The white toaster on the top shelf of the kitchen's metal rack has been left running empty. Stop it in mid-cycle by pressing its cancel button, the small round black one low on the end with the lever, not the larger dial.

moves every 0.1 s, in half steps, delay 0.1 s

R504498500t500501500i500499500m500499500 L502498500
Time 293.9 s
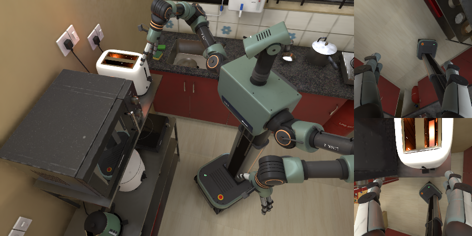C556 R454676462461590480524530592126t500425646i512574647m488574647e514664530 L561713306500600500449500586126t500575645i512426647m488426647e639638304

R506494498502498504500t500509500i500491500m500491500
R512490492504494508500t500512500i500488500m500488500
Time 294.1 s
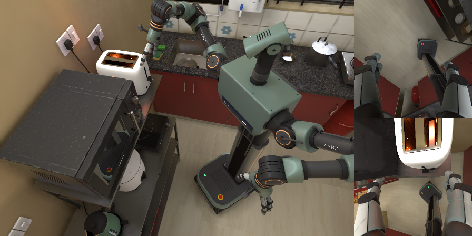C556 R454675462461590481523530592125t500428646i512571647m488571647e515663530 L561713306500600500449500586126t500575645i512426647m488426647e638638305

R522484483506488514500t500511499i500489499m500489499
R532478479508484520500t500508499i500490499m500490499
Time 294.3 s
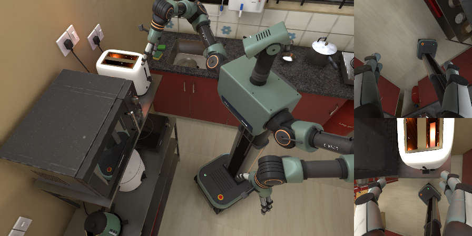C556 R456674460456588481517528594105t500438646i512560647m488560647e519660530 L560713306500600500449500586126t500575645i512426647m488426647e638638305

R539472475509482524500t500506500i500489500m500489500
R543470473509480526500t500506500i500488500m500488500
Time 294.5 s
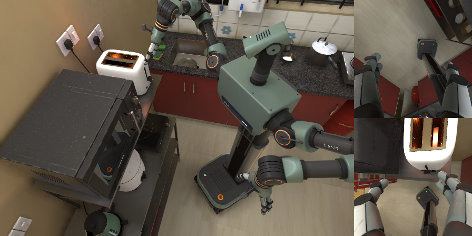C556 R459671458451585481510527596097t500441645i512556646m488556646e525656530 L561713306500600500449500586126t500575645i512426647m488426647e638638305

R543472473511480526500t500506500i500488500m500488500
R541474473511478526500t500507500i500489500m500489500
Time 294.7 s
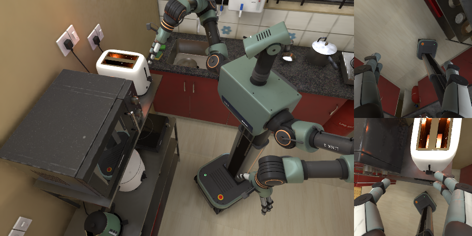C556 R463668455444581481501523597086t500445646i512548647m488548647e533651529 L561713306500600500449500586126t500575645i512426647m488426647e638638305

R537476475511478526500t500508500i500495500m500495500
R531476477511480524500t500509500i500496500m500496500 L502500502
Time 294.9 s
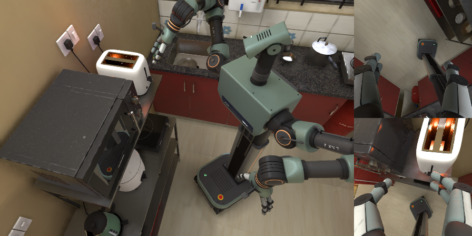C556 R467666452438576480491518598077t500449646i512543647m488543647e542647527 L561713306500600500449500586126t500575645i512426647m488426647e638638305

R525478477511480524500t500509500
R519478478511480526500t500501500i500495500m500495500
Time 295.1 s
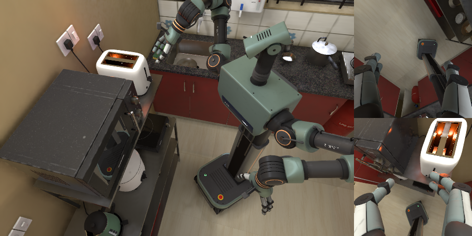C556 R470663449432570479480511597069t500456646i512541647m488541647e550644525 L561713306500600500449500586126t500575645i512426647m488426647e639638304

R512482480509480524500t500508499i500489499m500489499
R502486486508482520500t500501500i500499500m500499500
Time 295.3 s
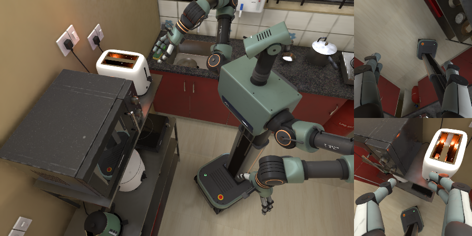C556 R471661447429566477475507597064t500456645i512538646m488538646e555644524 L561713306500600500449500586126t500575645i512426647m488426647e639638304

R496490490506484516500t500502500i500503500m500503500
R492492494504490512500
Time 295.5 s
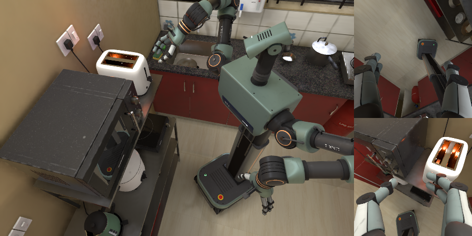C556 R470660445426562475469502595063t500458645i512538646m488538646e555645524 L561713306500600500449500586126t500575645i512426647m488426647e639638304

R494496496502494508500
R498498498
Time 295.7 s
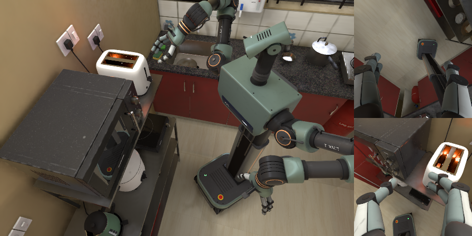C556 R469660445425561474467500594065t500458645i512540646m488540646e555645525 L561713306500600500449500586126t500575645i512426647m488426647e639638304

hold
hold
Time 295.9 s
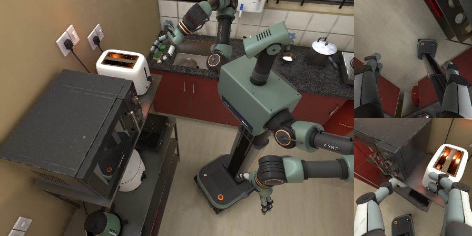C556 R469660445425560473466500594065t500458645i512540646m488540646e555645525 L561713306500600500449500586126t500575645i512426647m488426647e639638304

hold
hold
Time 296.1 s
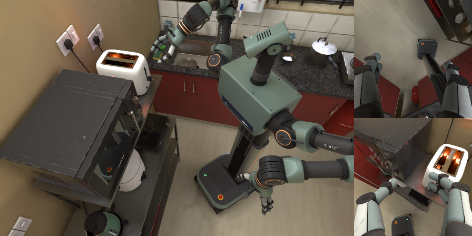C556 R469660445425560473466500594065t500458645i512540646m488540646e555645525 L561713306500600500449500586126t500575645i512426647m488426647e639638304

hold
R500498504
hold
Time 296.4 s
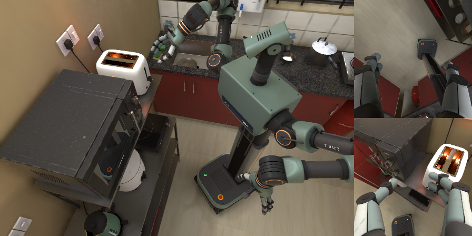C556 R469660445425560473466500594065t500458645i512540646m488540646e555645525 L561713306500600500449500586126t500575645i512426647m488426647e639638304

hold
hold
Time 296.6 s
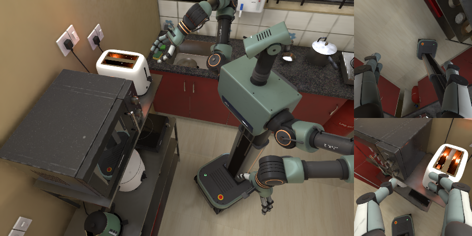C556 R469660445425560473466500594065t500458645i512540646m488540646e554646525 L561713306500600500449500586126t500575645i512426647m488426647e639638304

R502500502
R502506502e500506500 L502504500
R502514502e502514500 L500514500e500514500
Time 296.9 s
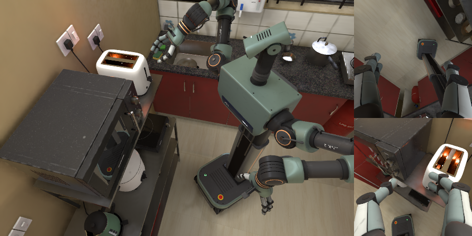C556 R469660445425560473466500594065t500458645i512540646m488540646e554646525 L561713306500600500449500586126t500575645i512426647m488426647e639639304

R502524502e502524498 L500524502e500524502
R500532502e500534500 L500532502e500532502
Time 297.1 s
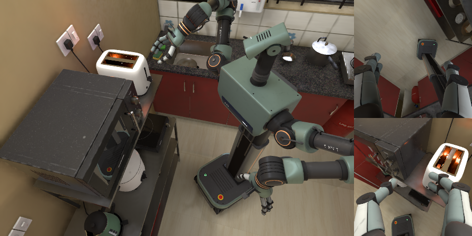C556 R469662445425560473466500594065t500458645i512540646m488540646e554649525 L561715306500600500449500586126t500575645i512426647m488426647e639641304

R500542500e498542502 L502540502e502544498
R500550502e488550506 L502548500e502552492
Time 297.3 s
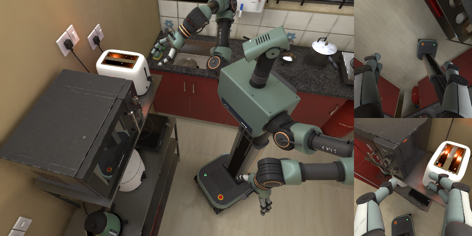C556 R469666445425560473466500594065t500458645i512540646m488540646e554653525 L561719306500600500449500586126t500575645i512426647m488426647e639646304

R502554502e482558510 L502554500e500558488
R502546500e492550504 L500548500e500548494
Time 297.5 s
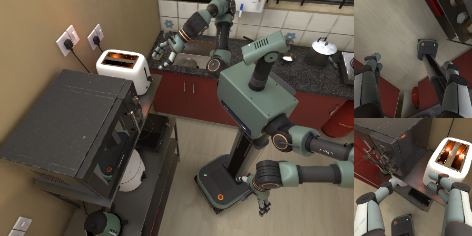C556 R469672445425560473466500594065t500458645i512540646m488540646e552659527 L561725306500600500449500586126t500575645i512426647m488426647e639652303

R502544500e500542500 L500544502e500544500
R500542502e502542500 L502540502e500542502
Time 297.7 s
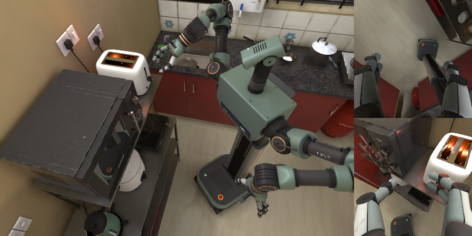C556 R469678445425560473466500594065t500458645i512540646m488540646e552664527 L561731306500600500449500586126t500575645i512426647m488426647e639657303

R502542502e500544500 L502540502e500544502
R502542502e500544500 L502544500e500546500
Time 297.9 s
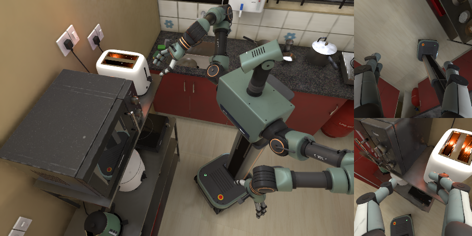C556 R469681445425560473466500594065t500458645i512540646m488540646e552669527 L561734306500600500449500586126t500575645i512426647m488426647e639661303

R502540502e504540498 L502540500e500542502
R500542502e500542500 L502542502e500544500
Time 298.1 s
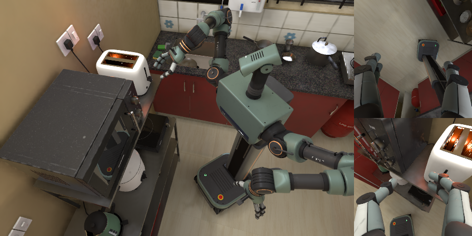C556 R469687445425560473466500594065t500458645i512540646m488540646e552673527 L561740306500600500449500586126t500575645i512426647m488426647e639666303

R500540500e502542498 L500540502e500542502
R502542500e500544500 L500542502e500544500
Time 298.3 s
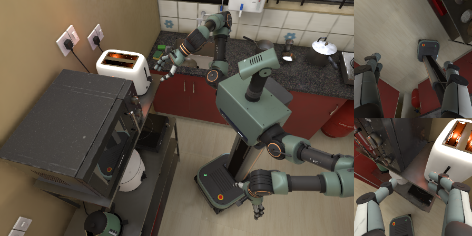C556 R469690445425560473466500594065t500458645i512540646m488540646e552678527 L561744306500600500449500586126t500575645i512426647m488426647e639670303

R502540502e502542498 L500540500e500542502
R502542502e500544500 L502542500e500544500
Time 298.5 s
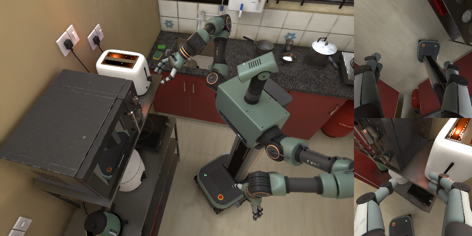C556 R469695445425560473466500594065t500458645i512540646m488540646e552682527 L561748306500600500449500586126t500575645i512426647m488426647e639675303

R500540502e502542500 L502540500e500542500
R502542500e502542500 L502542502e500544500
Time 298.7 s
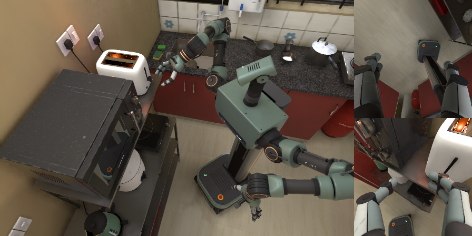C556 R469699445425560473466500594065t500458645i512540646m488540646e552687527 L561753306500600500449500586126t500575645i512426647m488426647e639679303

R502540500e502540498 L500540502e500540502
R502542502e498542500 L500542500e500542500
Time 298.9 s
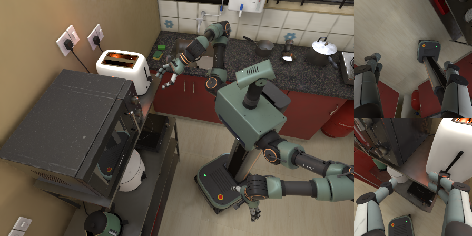C556 R469704445425560473466500594065t500458645i512540646m488540646e552691527 L561757306500600500449500586126t500575645i512426647m488426647e639684303

R500542502e500544500 L502542500e500544500
R500542502e500544500 L500542502e500544500
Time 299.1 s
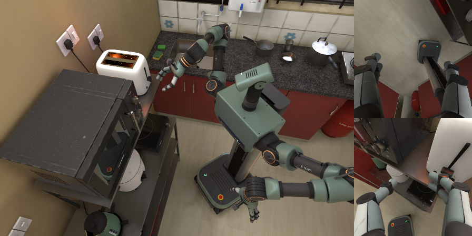C556 R469708445425560473466500594065t500458645i512540646m488540646e552696527 L561762306500600500449500586126t500575645i512426647m488426647e639688303

R502542502e500542500 L500542502e500542500
R502538500e502540498 L502538500e500540502
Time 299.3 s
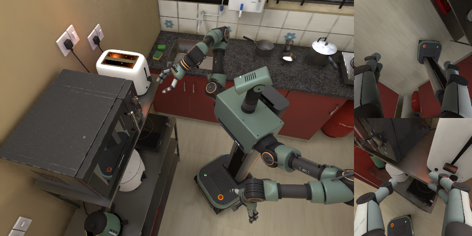C556 R469713445425560473466500594065t500458645i512540646m488540646e552700527 L561766306500600500449500586126t500575645i512426647m488426647e639693303

R502534500e512534494 L502532500e500534508
R500524502e518524490 L502524500e500524512
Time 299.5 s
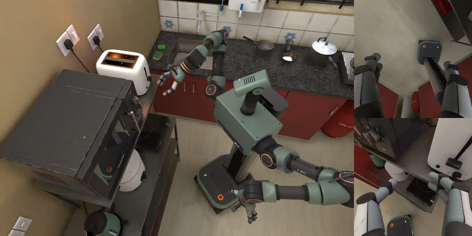C556 R469717445425560473466500594065t500458645i512540646m488540646e553704526 L561770306500600500449500586126t500575645i512426647m488426647e639697303

R502512502e512514494 L502514502e500514508
R502504502e502504498 L500504502
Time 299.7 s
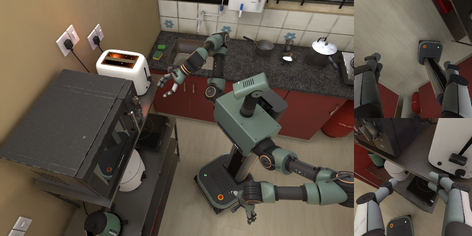C556 R469719445425560473466500594065t500458645i512540646m488540646e555706525 L561773306500600500449500586126t500575645i512426647m488426647e639698305

hold
hold
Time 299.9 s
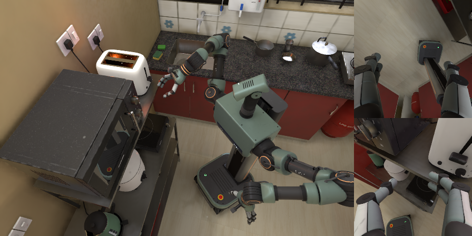C556 R469719445425560473467500594065t500458645i512540646m488540646e555706525 L561773306500600500449500586126t500575645i512426647m488426647e638698305

hold
hold
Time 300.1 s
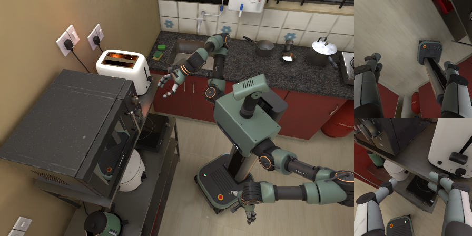C556 R469720445425560473466500594065t500458645i512540646m488540646e554706525 L561773306500600500449500586126t500575645i512426647m488426647e638698305

R492508500500506500500
R480518502500510500500
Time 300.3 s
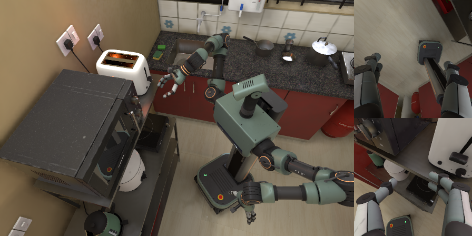C556 R469720445425560474467500594065t500458645i512540646m488540646e554705525 L561773306500600500449500586126t500575645i512426647m488426647e638698305

R468528503500516500500
R460534503500518500500
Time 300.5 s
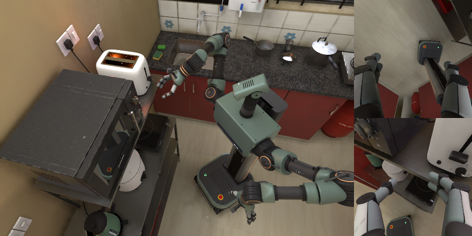C556 R466722445424560477471500596065t500458645i512540646m488540646e551704524 L561773306500600500449500586126t500575645i512426647m488426647e638698305

R460534505500520500500
R462526505500518502500
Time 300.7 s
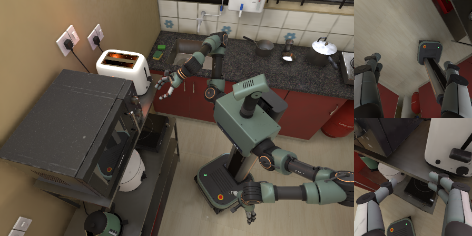C556 R462726446422561482478500598065t500458645i512540646m488540646e548701523 L561773306500600500449500586126t500575645i512426647m488426647e638698305

R466516505500516502500
R472508505500512500500
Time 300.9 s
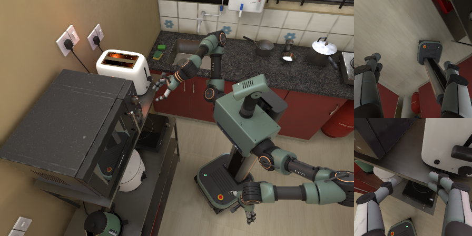C556 R457729447421560489486500599065t500458645i512540646m488540646e545698520 L561773306500600500449500586126t500575645i512426647m488426647e638698305

R480502504
R482500506
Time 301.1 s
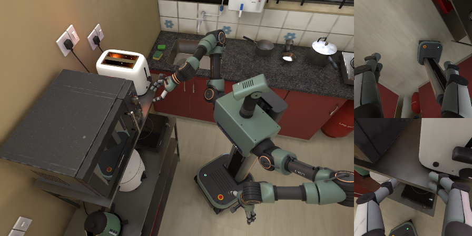C556 R455729447421560491488500599065t500458645i512540646m488540646e543696519 L561773306500600500449500586126t500575645i512426647m488426647e638698305

R484498506
R488500506
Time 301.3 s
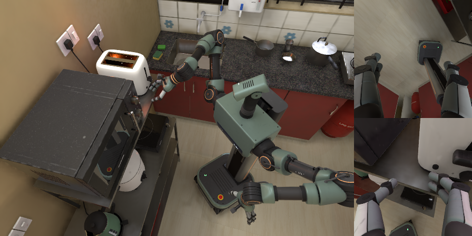C556 R453729447421560490488500599065t500458645i512540646m488540646e540698521 L561773306500600500449500586126t500575645i512426647m488426647e638698305

R492500504
R494498502
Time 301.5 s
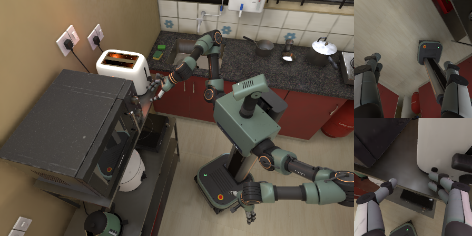C556 R451729448421560491488500599065t500458645i512540646m488540646e539699521 L561773306500600500449500586126t500575645i512426647m488426647e638698305

hold
Ri500502500
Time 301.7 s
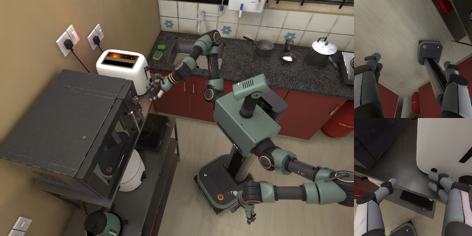C556 R451729448421560491488500599065t500458645i512540646m488540646e538699521 L561773306500600500449500586126t500575645i512426647m488426647e638698305

Ri500502501
hold
R500498502t500496500i500507501m500504500
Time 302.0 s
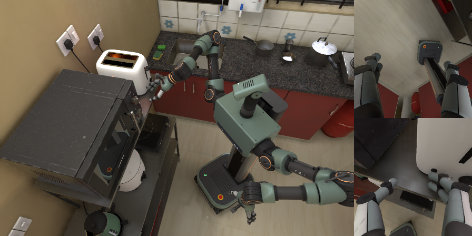C556 R451729448421560491489500599065t500458645i512539646m488540646e538699521 L561773306500600500449500586126t500575645i512426647m488426647e638698305

R516498500500492500500t500488500i500517500m500513500
R534496497500484500500t500483500i500529499m500521500
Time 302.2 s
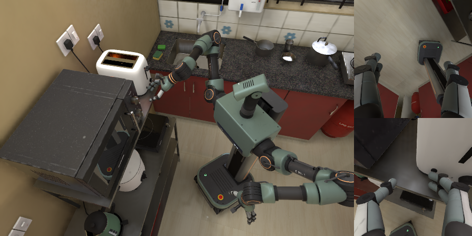C556 R452729448421560489487500599073t500454646i512544647m488545647e538700523 L561773306500600500449500586126t500575645i512426647m488426647e638698305

R554490497500474500500t500476500i500535496m500521500
R568482498500468500500t500480501i500518500m500519501
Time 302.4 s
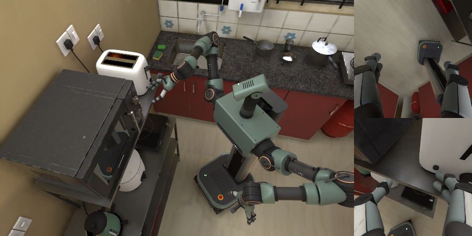C556 R457728447422560483478500598105t500440646i512566646m488559647e536708528 L561773306500600500449500586126t500575645i512426647m488426647e638698305

R576474498500464500500i500509500
R580466496500462500500t500495500i500500501m500508499
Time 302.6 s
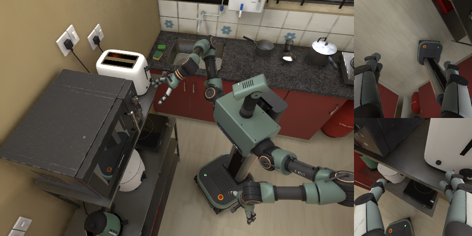C556 R465726446425560472466500594126t500428647i512575646m488570647e532720533 L561773306500600500449500586126t500575645i512426647m488426647e638698305

R578462494500462500500t500495499m500504499
R576460494500462500500t500497499
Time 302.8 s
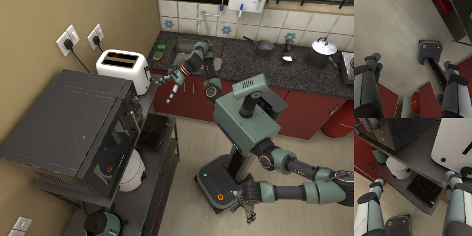C556 R473722446429559462453500588126t500426646i512574646m488573647e531726535 L561773306500600500449500586126t500575645i512426647m488426647e638698305

R570462496500464498500
R560466499500470498500
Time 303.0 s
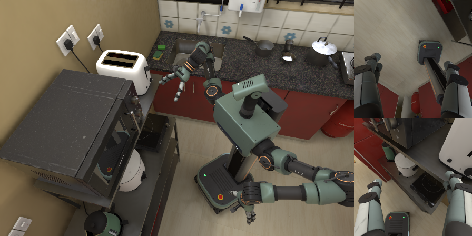C556 R481718445434560454442500582126t500425646i512574646m488574646e534728536 L561773306500600500449500586126t500575645i512426647m488426647e638698305

R546474501500478500500
R534482499500484500500 L502498500
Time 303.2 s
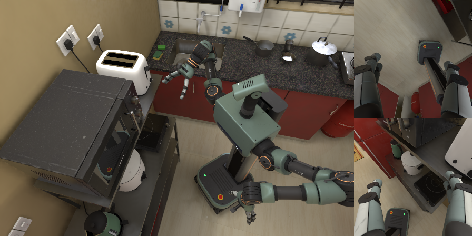C556 R486715445439560448435500576126t500425646i512574646m488574646e538728536 L561773306500600500449500586126t500575645i512426647m488426647e638698305

R518492500
R506496500500496498500
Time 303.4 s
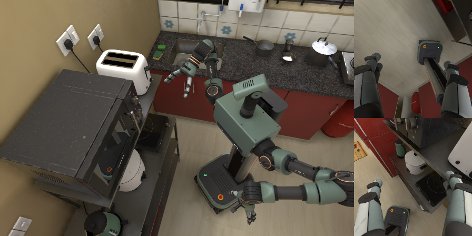C556 R488714444441560446433500574126t500425646i512574646m488574646e540728536 L561773306500600500449500586126t500575645i512426647m488426647e639698304

hold
hold
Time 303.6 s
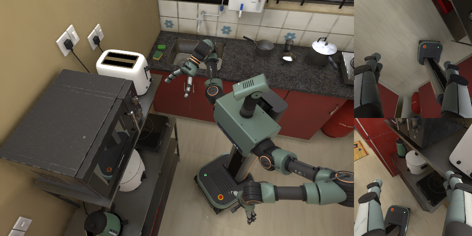C556 R488714444441560446432500573126t500425646i512574646m488574646e539728536 L561773306500600500449500586126t500575645i512426647m488426647e639698304

R500500500
hold
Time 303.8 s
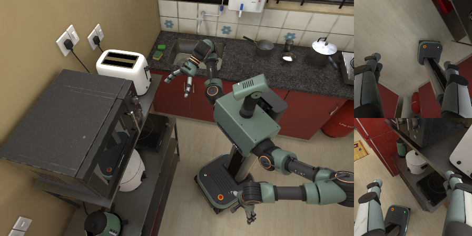C556 R488714444441560446432500573126t500425646i512574646m488574646e539728536 L561773306500600500449500586126t500575645i512426647m488426647e639698304

hold
hold
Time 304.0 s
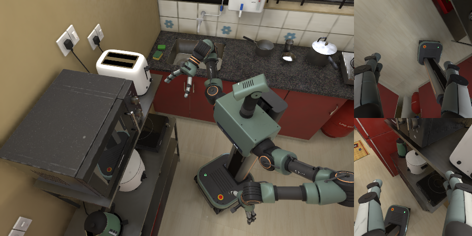C556 R488714444441560446432500573126t500425646i512574646m488574646e539728536 L561773306500600500449500586126t500575645i512426647m488426647e639698304

hold
hold
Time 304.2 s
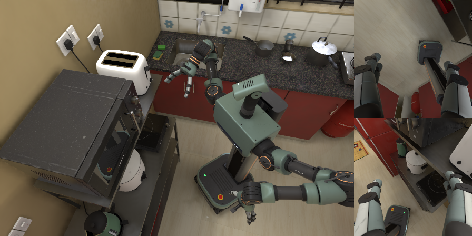C556 R488714444441560446432500573126t500425646i512574646m488574646e539728536 L561773306500600500449500586126t500575645i512426647m488426647e639698304

hold
hold
